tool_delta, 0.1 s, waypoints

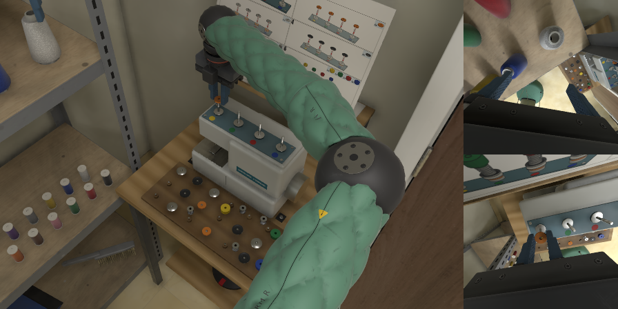R -17 740 785, 0 100 1, 79 0 -61, 23. L -413 455 696, 0 100 0, 100 0 7, 110. Camera 1715, 2 78 63, 100 -2 0

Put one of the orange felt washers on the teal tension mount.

R500500504500499500494 L500500500500500500500
